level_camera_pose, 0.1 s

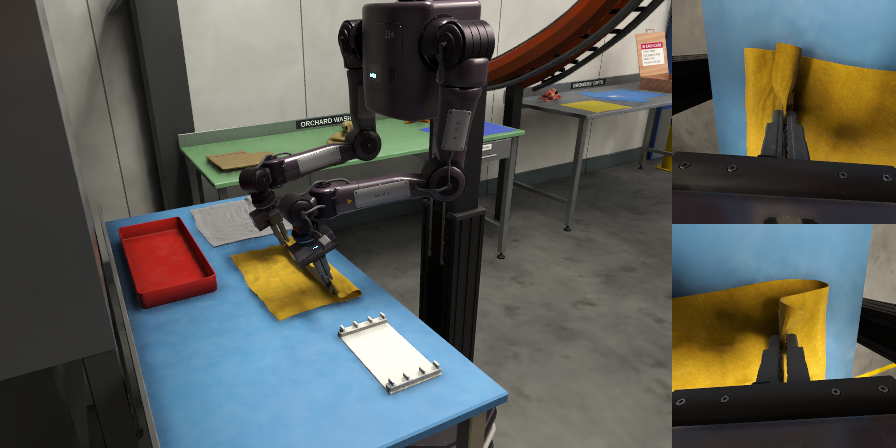R -174 629 1398, 31 94 16, 84 -34 43, 5. L -44 630 1163, 30 94 15, -84 34 -43, 2. Base. Camera 677, -1 39 92, 100 3 0
R456657599531594516584466543005 L489657541530594515416534457002 B500500500

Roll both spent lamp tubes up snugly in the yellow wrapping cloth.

R456657599531594516584465543020 L489658541530594515416534457022
